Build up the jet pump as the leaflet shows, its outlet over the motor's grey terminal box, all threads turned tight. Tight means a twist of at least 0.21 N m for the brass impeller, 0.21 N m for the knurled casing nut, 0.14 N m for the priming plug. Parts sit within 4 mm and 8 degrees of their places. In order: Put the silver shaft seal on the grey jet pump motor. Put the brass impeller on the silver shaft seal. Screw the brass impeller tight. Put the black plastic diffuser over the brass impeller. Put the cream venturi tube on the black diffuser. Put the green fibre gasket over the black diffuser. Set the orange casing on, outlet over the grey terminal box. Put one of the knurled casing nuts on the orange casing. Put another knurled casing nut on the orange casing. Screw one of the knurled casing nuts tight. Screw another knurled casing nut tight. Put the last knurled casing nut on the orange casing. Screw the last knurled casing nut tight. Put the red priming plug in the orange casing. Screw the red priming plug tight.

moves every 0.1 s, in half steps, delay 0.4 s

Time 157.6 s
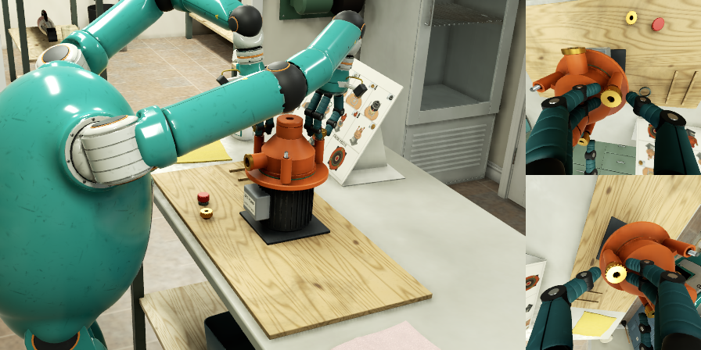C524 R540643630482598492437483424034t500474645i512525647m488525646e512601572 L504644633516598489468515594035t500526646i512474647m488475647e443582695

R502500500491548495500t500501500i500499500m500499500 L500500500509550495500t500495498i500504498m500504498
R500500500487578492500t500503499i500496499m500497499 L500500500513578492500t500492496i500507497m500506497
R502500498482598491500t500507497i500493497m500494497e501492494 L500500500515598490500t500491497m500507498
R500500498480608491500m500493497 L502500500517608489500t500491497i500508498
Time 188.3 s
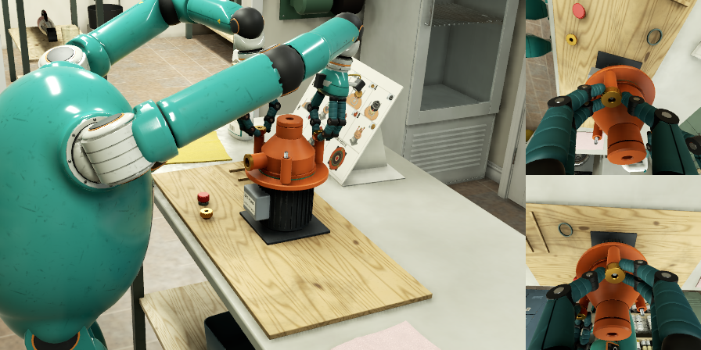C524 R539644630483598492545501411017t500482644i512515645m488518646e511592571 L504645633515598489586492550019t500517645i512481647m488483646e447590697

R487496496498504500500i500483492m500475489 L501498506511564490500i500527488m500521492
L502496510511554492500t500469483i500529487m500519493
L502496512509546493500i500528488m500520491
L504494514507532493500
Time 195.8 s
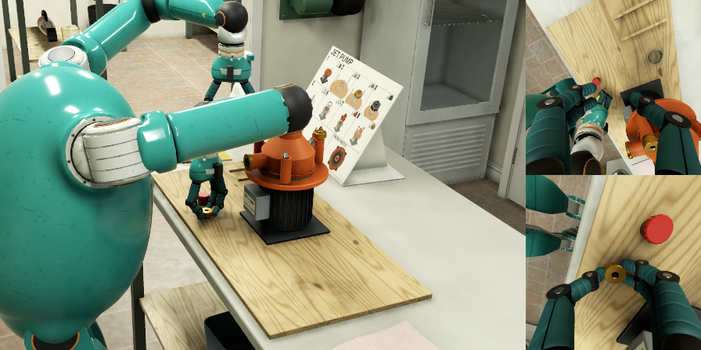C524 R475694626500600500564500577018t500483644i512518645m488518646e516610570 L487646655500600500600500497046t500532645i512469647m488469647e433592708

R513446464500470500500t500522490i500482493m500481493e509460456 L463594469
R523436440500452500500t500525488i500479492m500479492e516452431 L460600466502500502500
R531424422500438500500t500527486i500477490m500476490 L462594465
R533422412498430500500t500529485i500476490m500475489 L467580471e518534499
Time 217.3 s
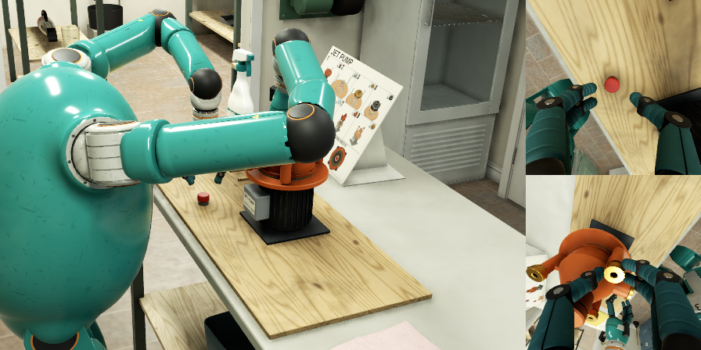C524 R519643602502598519428515433022t500480645i512519646m488519647e521602518 L472681643500600500600501497046t500532645i512469647m488469647e440607709

R500500498503610520500t500504499
R500500498503610522500
R498502498501608522500e495486497
R498502498501608522500
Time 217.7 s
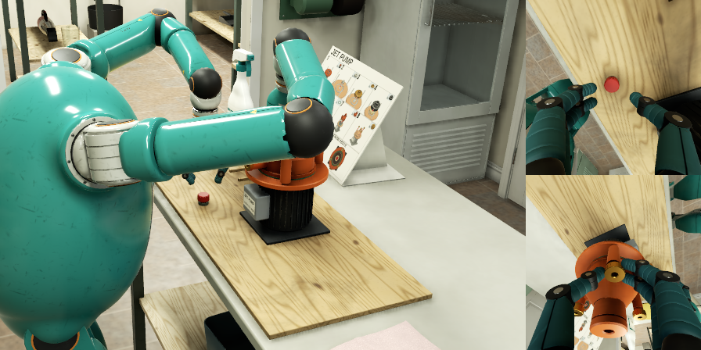C524 R519643602502598519400501506021t500481645i512519646m488518646e520600518 L472681643500600500600500497046t500532645i512469647m488469647e439607709

R498500498501608520500
R498500498501610520500e493484497
R498500500503610522500
R498500500503608522500t500506498m500493498
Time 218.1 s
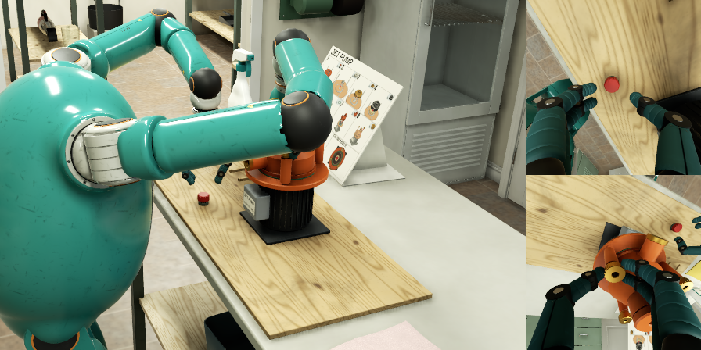C524 R519643601502598519436487576021t500481645i512519646m488519646e519597517 L472681643499600500600501497046t500532645i512469647m488469647e439607709

R498502500501608522500t500507498i500495498e495486497
R498500500501610520500i500494498m500492498
R498500500501610520500t500507498
R498500500503608520500e494486499
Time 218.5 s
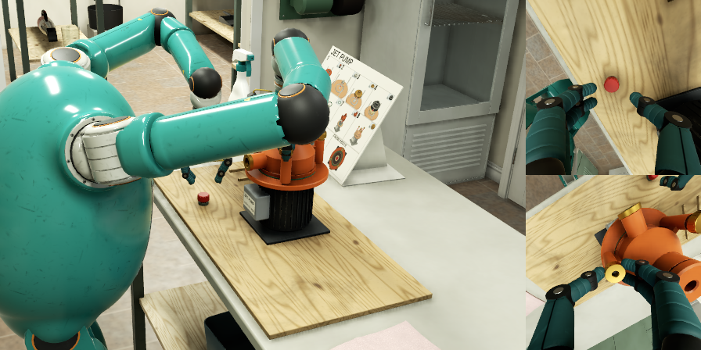C524 R518643601502598519513481597021t500481645i512519646m488519646e517594516 L472681643500600500600500497046t500532645i512469647m488469647e439606709

R498500502503608520500
R498500502501608520500e492480501
R498500502501608522500 L500500500
R500500502503610520500
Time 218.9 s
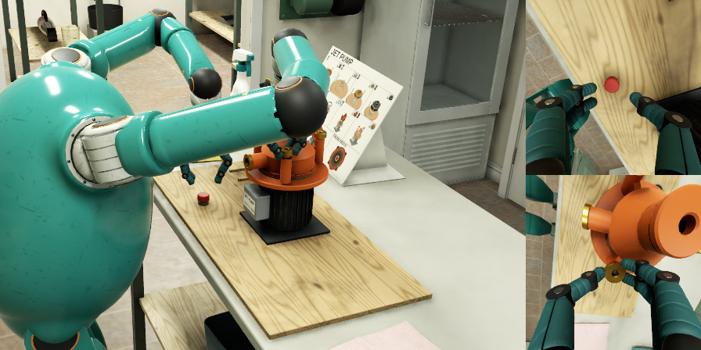C524 R518643601502598519581488557020t500481645i512519646m488518646e517591516 L472681643500600500600500497046t500532645i512469647m488469647e439607709

R500500502503610520500
R500500502501608520500e492480499
R500500502501604522500
R500500502503586518500
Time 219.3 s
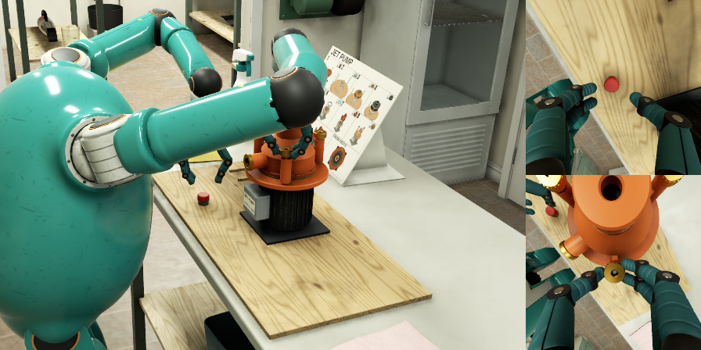C524 R518643602502598519598502481020t500481645i512518646m488518646e515587517 L472681643500600500600500497046t500532645i512469647m488469647e439607709

R500500502502564512500
R500500502501536506500
Rt500509496i500497499m500494498
hold
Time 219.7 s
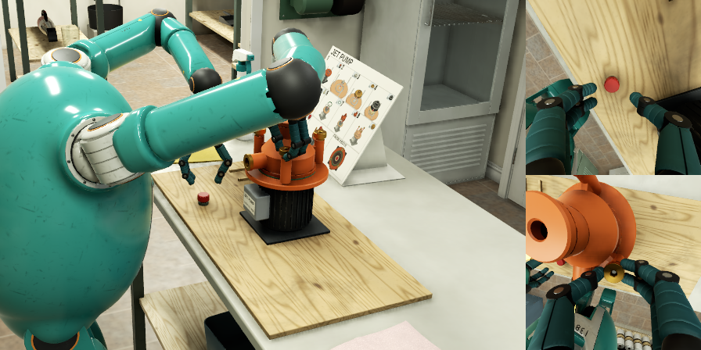C524 R518643602501598519555515418021t500480645i512518646m488518646e514584517 L472681643499600500600501497046t500532645i512469647m488469647e439607709

hold
Rt500504499i500498500m500497500
R500500500502502500500t500500501i500499500m500499500
Rt500498500i500501500m500501500
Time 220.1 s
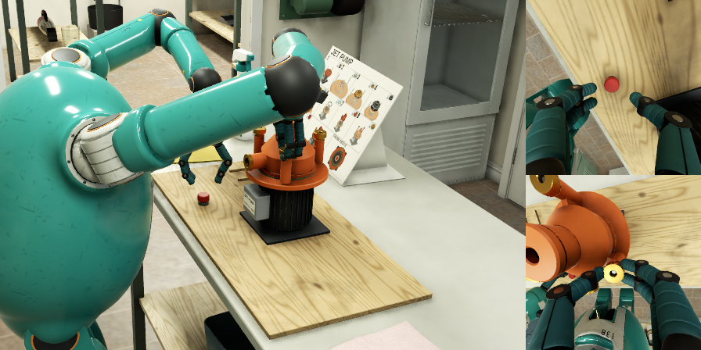C524 R518643602502598518535517408021t500480645i512518645m488518646e513583517 L472681643500600500600500497046t500532645i512469647m488469647e439607709

R500500500500498500500t500497500i500502500m500502500
R498502500499478496500t500496500i500504500m500504500
R498502500499450492500t500496500i500505500m500505500
R500500500500422486500i500506501m500505500e504510501
R500500500499402482500t500498500i500504501
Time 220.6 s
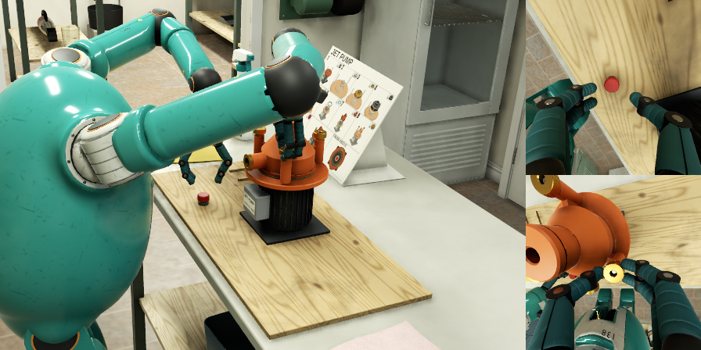C524 R518643602502598519534517408024t500478646i512519646m488519646e513583517 L472681643500600500600500497046t500532645i512469647m488469647e439607709

R498500498499394480500i500502501
R498502498497392480500e506512497
R500500498499392480500
R500500498499390480500
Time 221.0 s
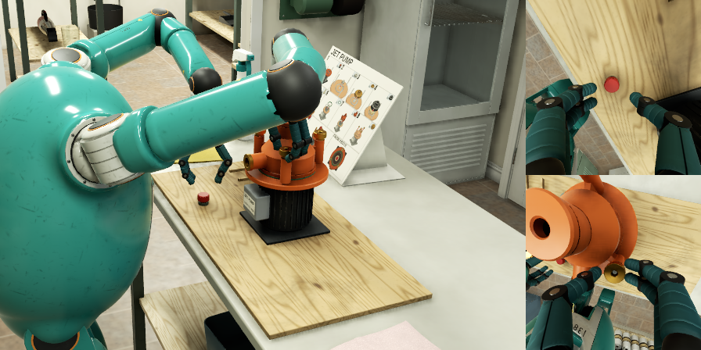C524 R518643602502598519571512431033t500474646i512524646m488524646e514584517 L472681643500600500600500497046t500532645i512469647m488469647e439607709

R502500498499390480500
R502500498497392480500e506514499
R502500500499392478500
R500500500499392478500
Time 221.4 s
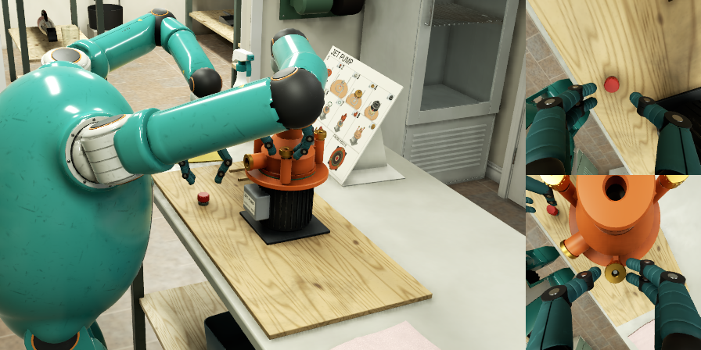C524 R518643602502598519600498503035t500474646i512526647m488525646e515587516 L472681643500600500600500497046t500532645i512469647m488469647e439607709

R500502498497390480500e504512501
R502500500497390480500
R502500500499392480500
R502502502499392480500
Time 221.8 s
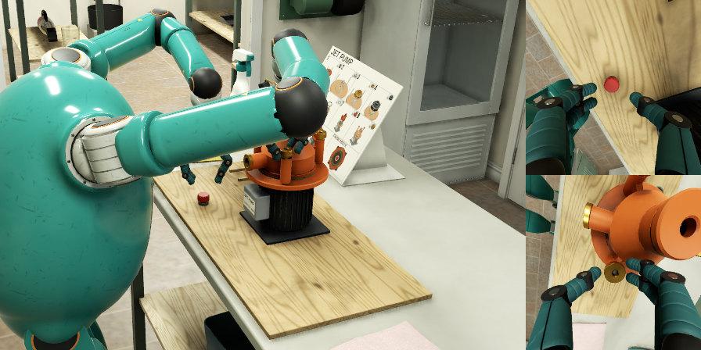C524 R518643601502598519565484574035t500474646i512526647m488525646e517591516 L472681643500600500600500497046t500532645i512469647m488469647e439607709

R502500502499392480500e504510501
R502500500499392480500
R502500500499392478500
R500500502499392478500
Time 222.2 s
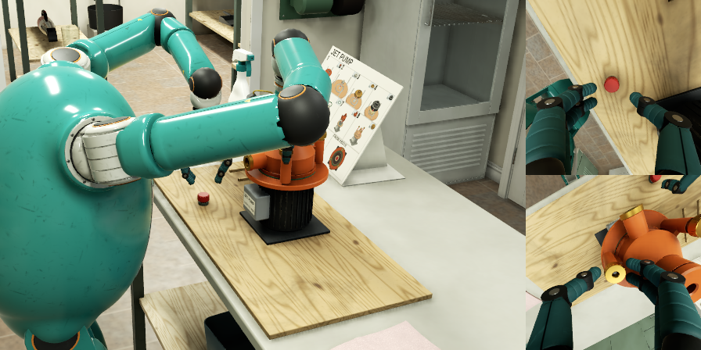C524 R518643601502598519489481598035t500474646i512526647m488525646e518594516 L472681643500600500600500497046t500532645i512469647m488469647e439607709

R500498502497392480500e505510505
R500500502497390480500
R500500502499390480500
R500500502499392478500e503510504
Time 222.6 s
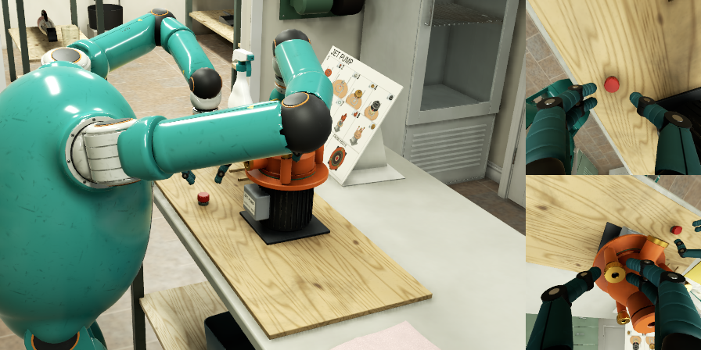C524 R519643601502598519420490559035t500474646i512526647m488525646e519597516 L472681643500600500600500497046t500532645i512469647m488469647e439607709

R500500502499392478500
R498498502499390478500
R498502502499392480500
R498500502499396480500e503508504
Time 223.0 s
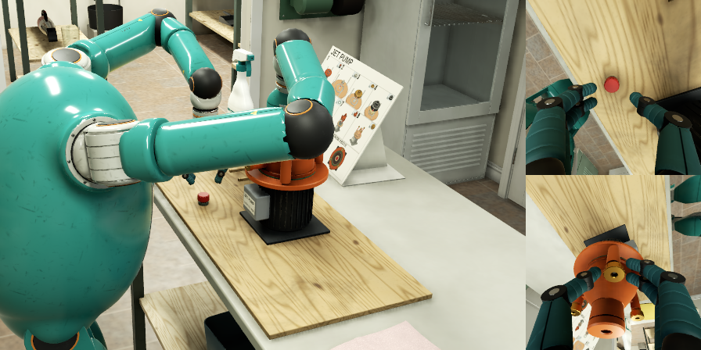C524 R519643602501598519402505482035t500474646i512526647m488525646e520600518 L472681643500600500600500497046t500532645i512469647m488469647e439607709

R498500500498414484500
R498498500498436488500
R500500500499466494500
hold
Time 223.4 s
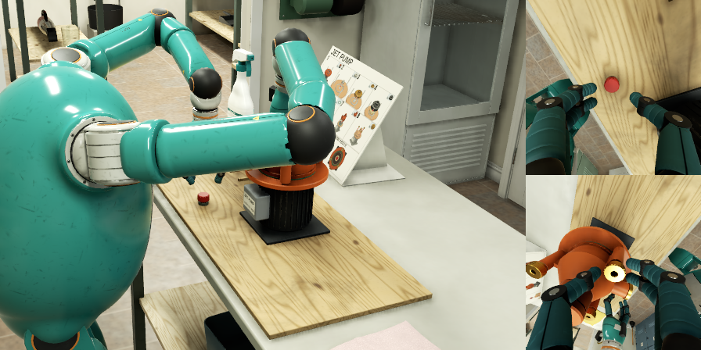C524 R518643602502598519446517417035t500474646i512526647m488525646e521603519 L472681643500600500600500497046t500532645i512469647m488469647e439607709

hold
R500500500500500500500
hold
Rt500505500i500495500m500496500
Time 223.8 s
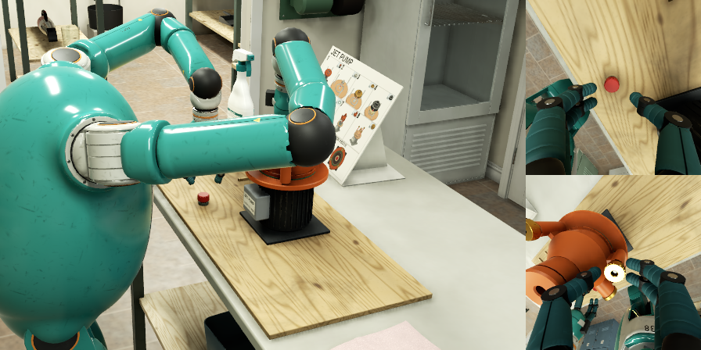C524 R518643602502598519483519403035t500474646i512526647m488525646e521604519 L472681643500600500600500497046t500532645i512469647m488469647e439607709

R500500500500498500500t500506500m500490500
Ri500494500m500496500
R500500500500498500500t500506500i500494500m500495500
R500500500500502500500t500501500i500499500m500499500
R500502500501524504500t500504498i500497498m500496499
R500502500501550508500t500508497i500494498m500493498
R500500500502576514500t500510496i500493497m500492497e497488494
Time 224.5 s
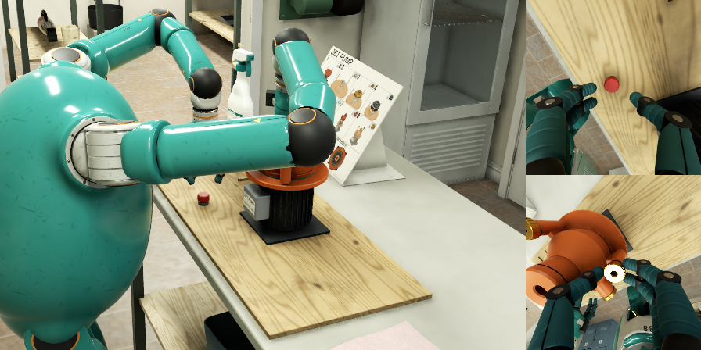C524 R518643602501598519484519403024t500479646i512521647m488520647e521604519 L472681643500600500600500497046t500532645i512469647m488469647e439607709

R502500500501596518500
R502500498501608520500i500493498m500492498
R500498498501610522500e495484495
R500500498503610522500
